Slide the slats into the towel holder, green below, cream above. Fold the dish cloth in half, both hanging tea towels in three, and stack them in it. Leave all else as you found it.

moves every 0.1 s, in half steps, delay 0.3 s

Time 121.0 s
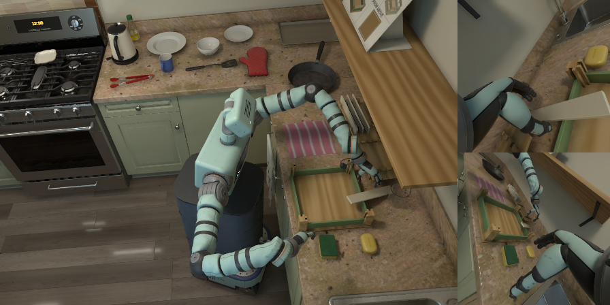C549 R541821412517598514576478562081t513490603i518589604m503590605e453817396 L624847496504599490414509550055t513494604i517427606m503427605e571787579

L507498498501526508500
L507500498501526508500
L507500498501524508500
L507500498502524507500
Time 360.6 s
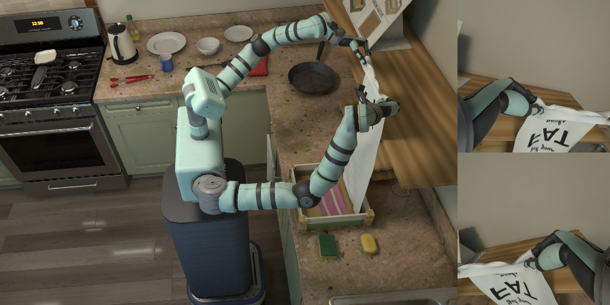C549 R603710475516546588598501482000t513534605i518542605m504540606e541755422 L600710526526545415404500471000t514465605i519457606m505460605e513731589

R467528498501494506500 L467526498499506504500
R468528496501494506500 L468526496501506506500
R468526496499494504500 L468526496500504507500
R468526496499496504500 L467528498498504506500
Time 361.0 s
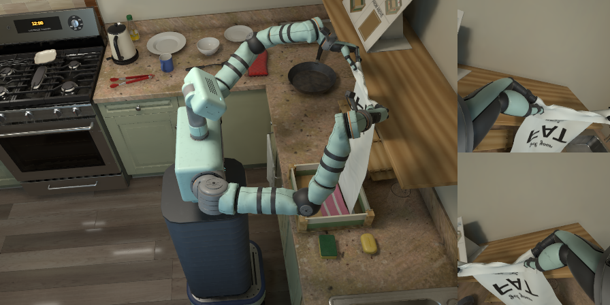C549 R597715474513545588599503484000t513534605i518542605m504540606e541761419 L594715525523545414404497473000t514465605i519457606m505460605e509732595

R467528498501496506500 L467528498499506504500
R467528498500494507500 L467526498499506504500
R468526496500494507500 L467526498501504506500
R468526496501494506500e494526485 L468528496501504506500
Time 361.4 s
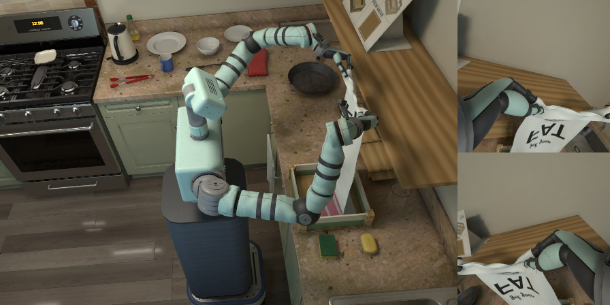C549 R590722474509545589599506487000t513534605i518542605m504540606e541768415 L587722525518545413403493476000t514465605i519457606m505460605e505734600

R468528496501494506500e494528488 L468528496499506504500
R468528496499496504500e492526484 L468528499498506506500
R468528496499496504500e492524484 L468528499500504507500
R467526498501494506500e492520487 L467526498501504506500
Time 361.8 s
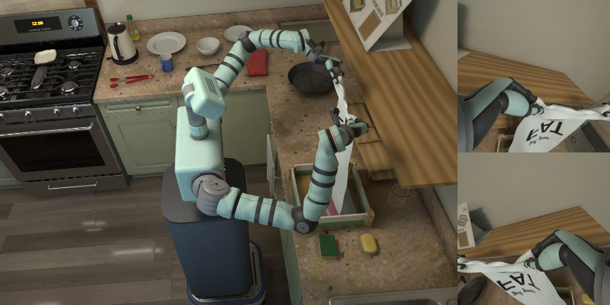C549 R582729474503545589599511491000t513534605i518542605m504540606e539774410 L579729524514545412403489479000t514465605i519457606m505460605e501736605

R467526498501494506500e491524486 L468528496499506504500
R468526496499496504500e491520486 L468526496499506504500
R468526496498496506500 L467526498501504506500
R468528496500494507500 L467526498501504506500
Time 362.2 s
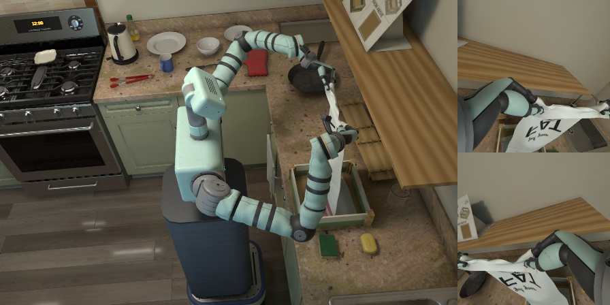C549 R576736473498545589599515494000t513534605i518542605m504540606e537779407 L573736524509545411403485483000t514465605i519457606m505460605e497738608

R467528498501494506500 L468528496501506506500
R468526496501494506500 L470528497498506506500
R470526497499494504500 L470526497498504506500
R470528497499496504500e487524490 L468526499501504506500
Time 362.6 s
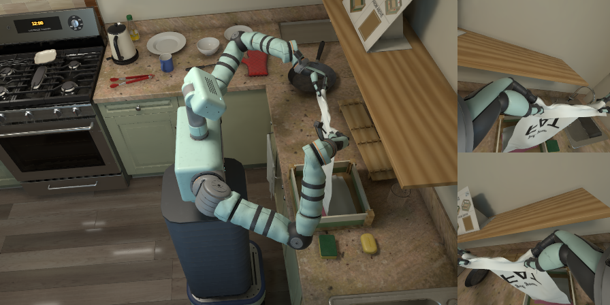C549 R569743473494545589598519497000t513534605i518542605m504540606e535784402 L566743524504545411403481486000t514465605i519457606m505460605e493740612

R467528498501496506500e487524490 L467528498501504506500
R467526498501494506500e486522489 L467528498499504504500
R468526496498494506500e487522490 L468528496499506504500
R471524496498496506500e487518490 L471522496501506506500
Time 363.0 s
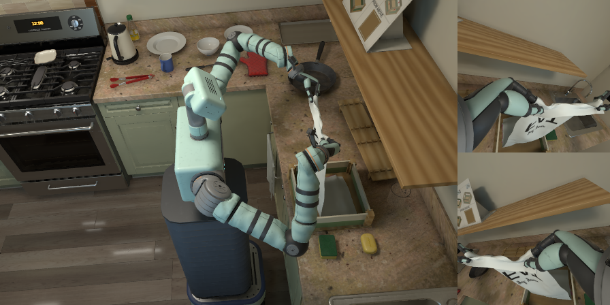C549 R562750472489544589597523500000t513534605i518542605m504540606e532789399 L559749523500544410403477489000t514465605i519457606m505460605e489742614

R474524498499496504500e487518490 L474522498501504506500
R477520498 L477518498
R480516497500498503500 L480516497500504503500
R483512500499498504500 L481514498
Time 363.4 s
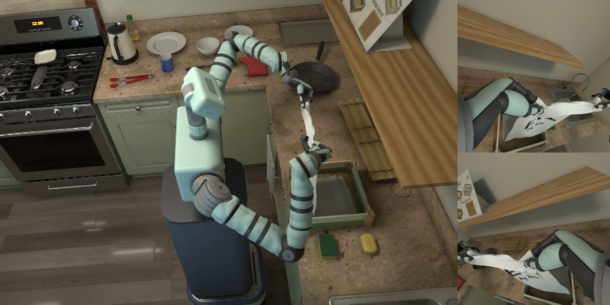C549 R556755472485544589596526503000t513534605i518542605m504540606e529794396 L553755523495544410404474492000t514465605i519457606m505460605e485743616

R486508499 L486510499500502503500
R488506499499498502500 L488506499
R491504498 L491504498
R494502498500498500500
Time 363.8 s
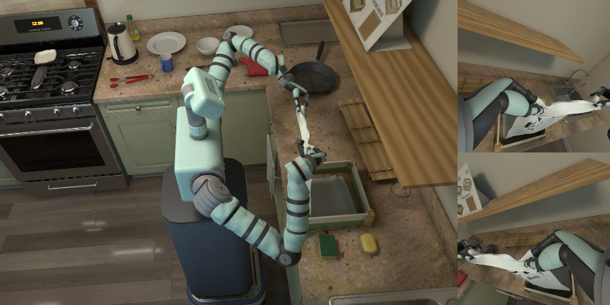C549 R552760472482544588596529505000t513534605i518542605m504540606e526797394 L549760522493544410404472494000t514465605i519457606m505460605e483744617

hold
hold
hold
hold
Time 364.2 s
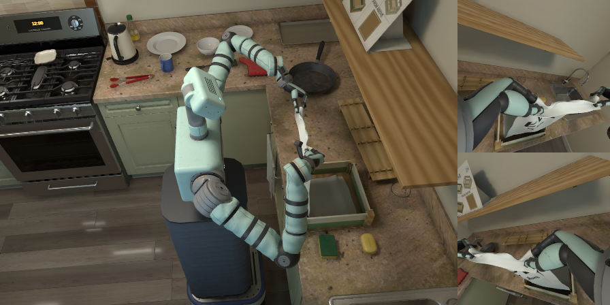C549 R550761472481544588595529506000t513534605i518542605m504540606e525798393 L548761522492543410405471494000t514465605i519457606m505460605e482744618

hold
hold
R498496499
hold
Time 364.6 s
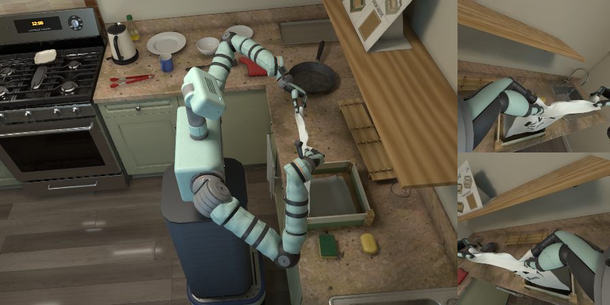C549 R550761472481544588595529506000t513534605i518542605m504540606e525798394 L548761522492544410405471495000t514465605i519457606m505460605e482744618

R498498499
hold
hold
hold
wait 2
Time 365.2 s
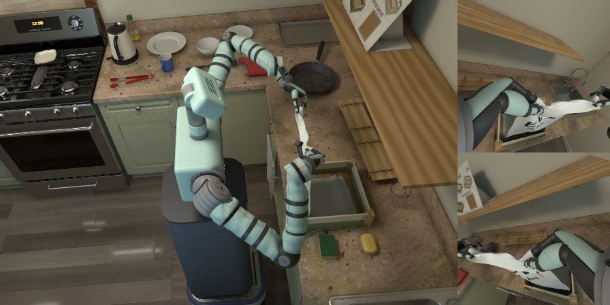C549 R551761472481544588595529506000t513534605i518542605m504540606e525798394 L548761522492544410405471495000t514465605i519457606m505460605e482744618

hold
R500500500 L498500499
R503504500 L503504500
R507506500 L507508500
R510508500 L510510500
R513512500e498520513 L513512500
R514516501e497524518 L514514501
R517518500e495524516 L517518500
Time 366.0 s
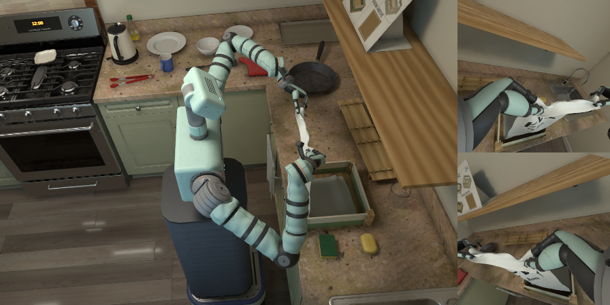C549 R552762472481544588595529506000t513534605i518542605m504540606e525800394 L549762523492543410405471495000t514465605i519457606m505460605e483745618

R522522501e495526516 L520520500
R524526501e494528521 L524524501
R526526502 L529528502
R529528502500502500500 L529528502
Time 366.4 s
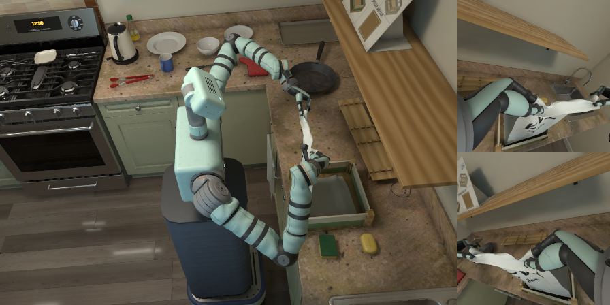C549 R556766472481544588595529506000t513534605i518542605m504540606e524804397 L553766523492543410405471495000t514465605i519457606m505460605e486747617

R529528502 L528528503
R527528500 L526526502
R527528500 L527528500
R529528502e494524528 L529528502
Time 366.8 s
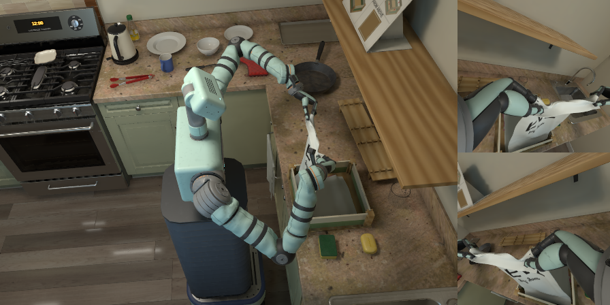C549 R561772472481544588595529506000t513534605i518542605m504540606e523810402 L558772523492543410405471495000t514465605i519457606m505460605e490750616

R529528502e494522531 L529528502
R529528502e496516525 L527528500502500501500
R529526502496500499500e500510520 L527528500504500501500
R527526500493498500500 L529526502507502500500
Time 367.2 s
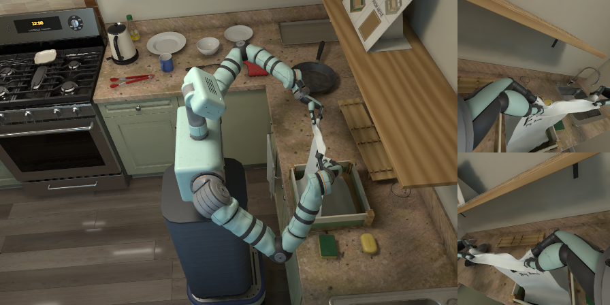C549 R569780473481544588595529506000t513534605i518542605m504540606e521815407 L566780524492544410405471495000t514465605i519457606m505460605e495755615

R527526500490498500500 L529524502510502500500
R529528502488498499500 L528526499513502500500
R529528502488496499500 L528526499513504500500
R529526502488496499500 L529526502513504500500
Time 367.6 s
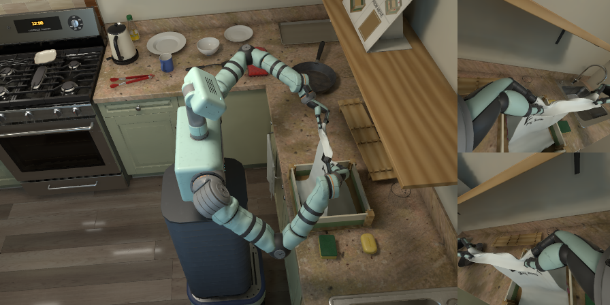C549 R576786474481546587595530506000t513534605i518542605m504540606e521817411 L572786524491545411405470495000t514465605i519457606m505460605e500759612

R529526502487498498500 L529526502512502501500
R528526503487498498500 L528526499512502501500
R528526503488498499500e512494521 L528526499513504500500
R527526500488498499500e510492523 L529526502513504500500
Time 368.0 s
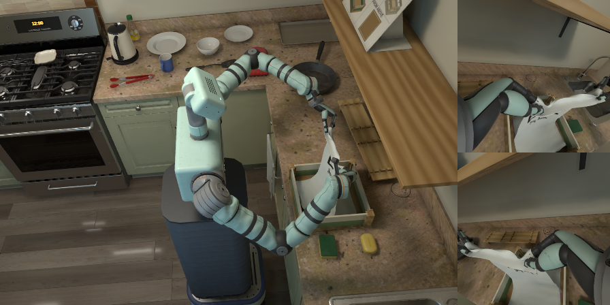C549 R583793474478553582595530506000t513534605i518542605m504540606e523816413 L579793525488553416405470495000t514465605i519457606m505460605e506762608

R527526500488496499500e511490518 L529526502513502500500
R529526502488496499500 L527526500513502500500
R529526502487498498500 L527528500513502500500
R529526502487498498500 L528526499511502498500
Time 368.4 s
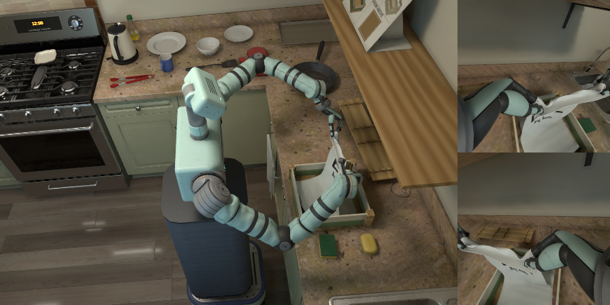C549 R590801475476561576595530506000t513535605i518542605m504539606e525814417 L587801525484561422405470495000t514465605i519457606m505460605e512764604

R529526502488498499500 L528526499513504500500
R527526500488498499500 L529526502512504501500
R527524500487496498500 L529526502512502501500
R526524502488496499500 L526524502511502498500t502473487
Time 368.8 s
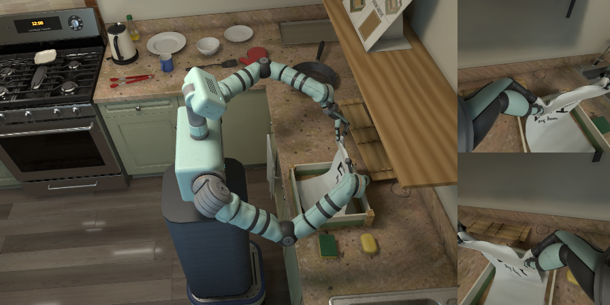C549 R597807475475567570595530506000t513535605i518542605m504539606e528811420 L593807526483567428405470495000t514465605i519457606m505460605e517767598

R523520502491498498500 L522520501511502498500
R517518500491500498500 L519516502510502500500
R516514499491500498500 L517512500508502499500
R514512498492498497500 L513512500506502499500
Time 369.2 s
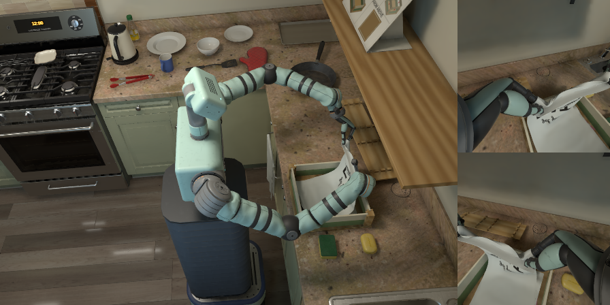C549 R604814476472574562595530506000t513535605i518542605m504539605e531808424 L601814526480574435405470495000t514465605i519457606m505460605e523770591

R511508498494498498500 L510510500506502499500
R507506498 L507506500
R504502498 L504502501503500500500
R500498500498500499500
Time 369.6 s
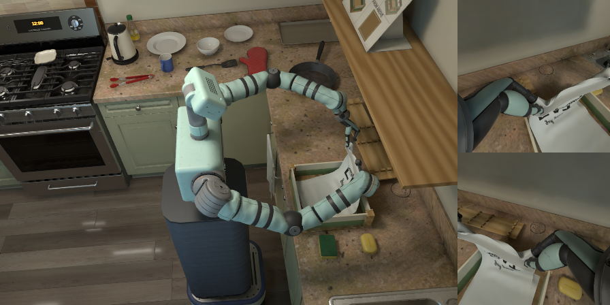C549 R609819476472577557595530506000t513535605i518542605m504539605e533805426 L605819526479577440405470495000t514465605i519457606m505460605e526772586

hold
hold
hold
hold
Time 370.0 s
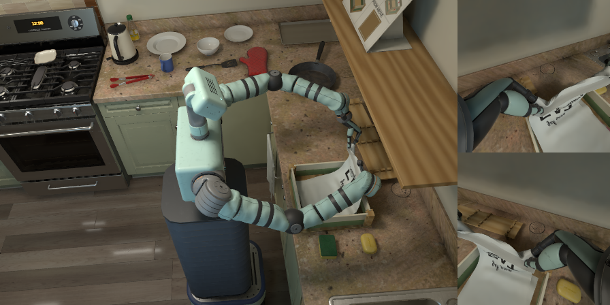C549 R610820476472579555595530506000t513535605i518542605m504539605e533803427 L607820526478578442405470495000t514465605i519457606m505460605e527772584

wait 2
R494492495 L493492500
R486486495 L486486499
R482480494 L481480498
R478476493 L477476498e492480514
R472470491503502500500 L471470496498500499500
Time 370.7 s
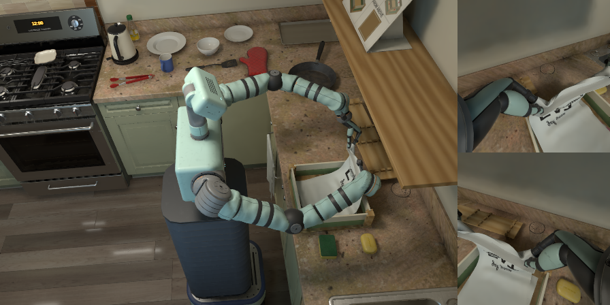C549 R610820476472579555595530506000t513535605i518542605m504539605e533804427 L607820526478578442405470495000t514465605i519457606m505460605e527772584

R467466490 L466464495
R464460488502500501500 L464462495497498500500
R461458488503500502500 L462458494
R460458490 L459456494497500500500
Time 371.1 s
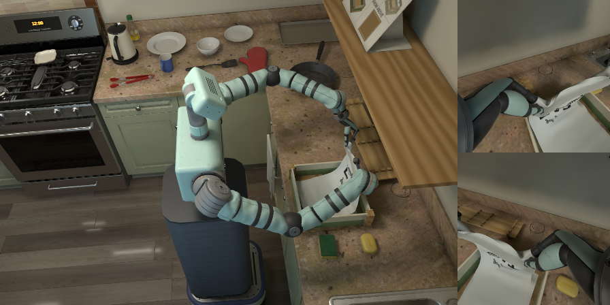C549 R606816476473578556595529505000t513535605i518542605m504539605e532806424 L602815525479578441405471495000t514465605i519457606m505460605e525768588

R460458487502500501500e495502486 L458456493
R460456487503500500500 L459456492497500500500
R460456487504500501500 L460456493
R460458487 L459458494497500500500
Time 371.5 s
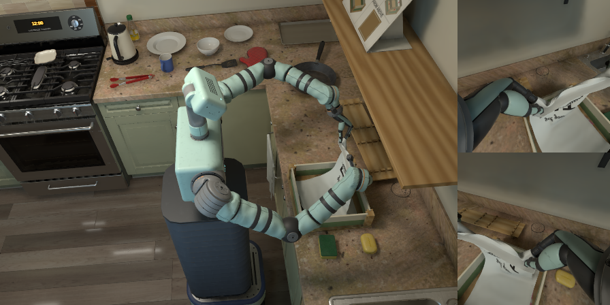C549 R598807474473577557595529505000t513535605i518542605m504539605e531807420 L595807524480577440405471494000t514465605i519457606m505460605e521762594

R460456490 L459458494
R460456490502500501500 L459456494497500500500
R460458487503500502500 L459456492497500500500
R460456487503500502500e500484473 L459458492497500500500
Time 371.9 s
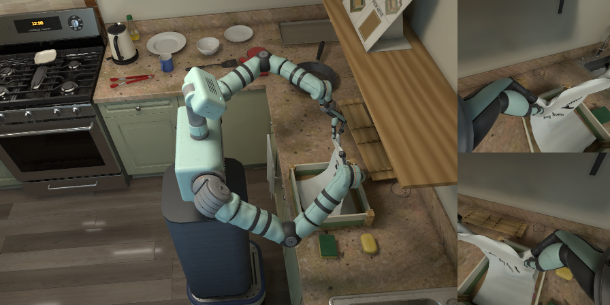C549 R591800472474576559596529505000t513535605i518542605m504539605e530807416 L588800522480577439405471494000t514465605i519457606m505460605e517756598

R460456487503500500500e501482476 L459456494
R458456489503500500500e502478471 L459456494497500500500
R458458489e501474468 L459458494
R463462490503500502500e500474473 L462462494499500502500
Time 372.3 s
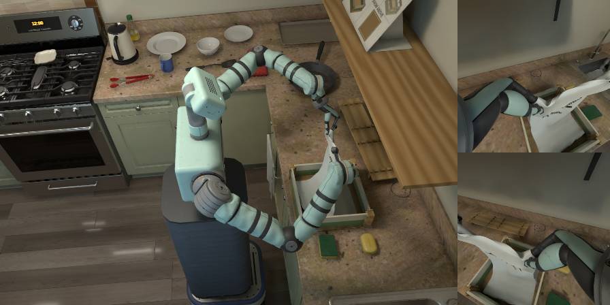C549 R582790470473575560595530505000t513535605i518542605m504539605e530804409 L579790520481575437404471494000t514465605i519457606m505460605e512751601

R467462490e501476476 L465462494497500500500
R472468491 L471468496
R476474492 L475476496
R480480493502500501500 L481480498
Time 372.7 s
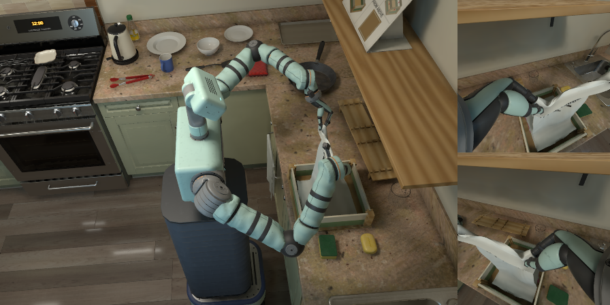C549 R574783468474574562596529505000t513535605i518542605m504539605e530799403 L571783519482574436404471494000t514465605i519457606m505460605e508746603

R485486496 L484484498499500502500
R491490496 L490490500
hold
L496496502
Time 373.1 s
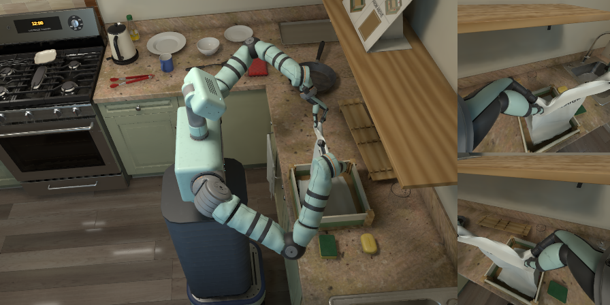C549 R569777467474573563595530505000t513535605i518542605m504539605e530795399 L566777518482574435404471494000t514465605i519457606m505460605e506743604

hold
hold
hold
hold
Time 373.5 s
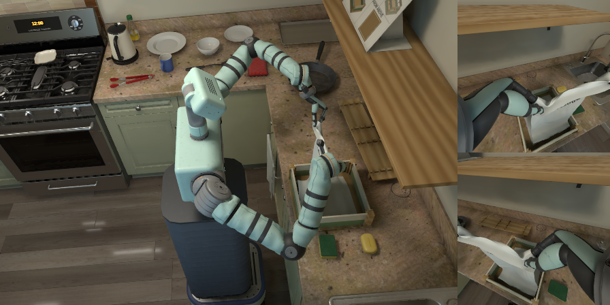C549 R568776467473573563595530505000t513535605i518542605m504539605e530794398 L565776518481573435405470494000t514465605i519457606m505460605e505743604

hold
hold
hold
R498500499 L499500502
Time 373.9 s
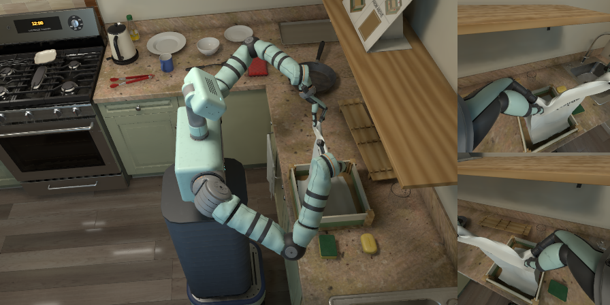C549 R568776467473573563595530505000t513535605i518542605m504539605e530794398 L565776518481573435405470494000t514465605i519457606m505460605e505743604

R503504500 L503504502
R508508499 L508510503
R513512500498500499500 L510512503501500498500
R514516501 L515516504
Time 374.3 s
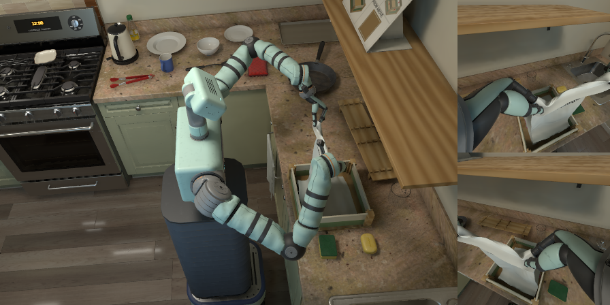C549 R568776467473573563595530505000t513535605i518542605m504539605e530794398 L565776518481573435405470494000t514465605i519457606m505460605e505743604

R519520502e500522523 L519520504502500501500
R523524502498500499500e500524527 L522524504
R526528502e501522526 L525528504503500500500
R527530500497498500500e500522527 L528530503
